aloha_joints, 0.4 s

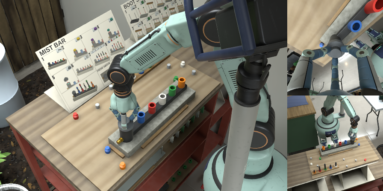R joints -25 14 116 -4 44 -165, 372 178 160, -1 0 -100, -97 -22 1, 31, tips 0 -21 146, 22 13 147, -21 12 147. Torso joints 291. Base. Camera -176 682 1082, 46 -51 -73, -74 -67 0
[-0.443, 0.250, 2.022, -0.076, 0.770, -2.873, 0.22, 0.000, -0.021, 0.146, 0.022, 0.013, 0.147, -0.021, 0.012, 0.147, 0.291, 0.000, 0.000, 0.000]

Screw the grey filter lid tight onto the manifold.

[-0.442, 0.251, 2.023, -0.077, 0.768, -2.871, 0.07, 0.000, -0.001, 0.137, -0.003, -0.002, 0.133, 0.005, -0.003, 0.132, 0.291, 0.000, 0.000, 0.000]
